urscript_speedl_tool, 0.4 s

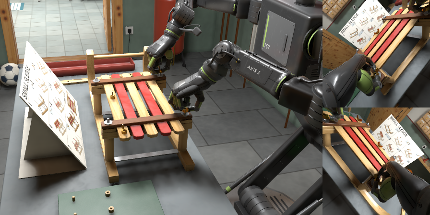R 15 541 1203, 0 100 0, -81 0 -59, 2, tips 19 37 105, 18 62 107, 7 45 62, -10 43 56, -22 42 51. L 90 543 933, 0 100 0, 100 0 -8, 4, tips 18 -32 107, 19 -58 108, 7 -45 63, -10 -43 56, -22 -42 51. Base. Camera 703, 2 49 87, 100 -4 0

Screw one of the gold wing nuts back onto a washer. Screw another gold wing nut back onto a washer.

speedl(in_tool([-0.001, -0.004, -0.002, 0.00, 0.00, 0.00]), a=5) # right
rq_move(255) # right
set_thumb([0.000, 0.000, 0.000]) # right
set_index([0.000, 0.000, 0.000]) # right
set_middle([0.000, 0.000, 0.000]) # right
set_ring([0.000, 0.000, 0.000]) # right
set_little([0.000, 0.000, 0.000]) # right
speedl(in_tool([0.000, 0.000, 0.000, 0.00, 0.00, 0.00]), a=5) # left
rq_move(255) # left
set_thumb([0.000, 0.000, 0.000]) # left
set_index([0.000, 0.000, 0.000]) # left
set_middle([0.000, 0.000, 0.000]) # left
set_ring([0.000, 0.000, 0.000]) # left
set_little([0.000, 0.000, 0.000]) # left
set_base([0.000, 0.000, 0.000])
